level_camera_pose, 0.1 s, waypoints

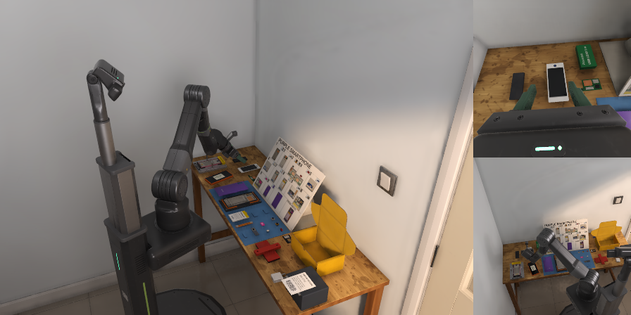R 10 1115 1981, 64 72 28, 40 0 -92, 66. Base. Camera 1195, -1 49 87, 100 1 0
R503779745564572528540500408066 B500500500

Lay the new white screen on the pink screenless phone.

R506779744564571528540499408066
